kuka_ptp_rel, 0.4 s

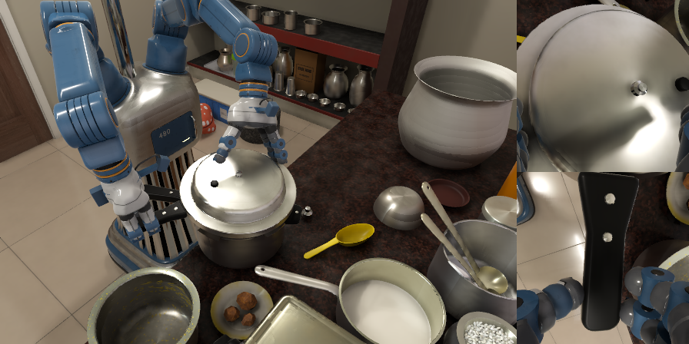R joints 8 51 -32 48 15 73 -10, 598 -419 177, 11 9 -99, 93 -36 7, 28, tips 0 -26 114, 12 26 117, -18 24 117. L joints -34 71 -26 39 30 53 81, 667 -176 215, 32 -48 -82, -40 -85 34, 115, tips 0 72 116, 15 -70 118, -16 -74 116. Torso joints 169. Camera 1057 -645 675, -48 60 -64, 79 62 0

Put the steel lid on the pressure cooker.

R: PTP_REL {A1 0.41, A2 0.23, A3 0.07, A4 -0.55, A5 0.08, A6 0.25, A7 -0.19}
R: GRIP(13.4)
L: PTP_REL {A1 -0.06, A2 0.52, A3 -0.03, A4 -0.69, A5 -0.07, A6 0.10, A7 0.38}
L: GRIP(106.1)
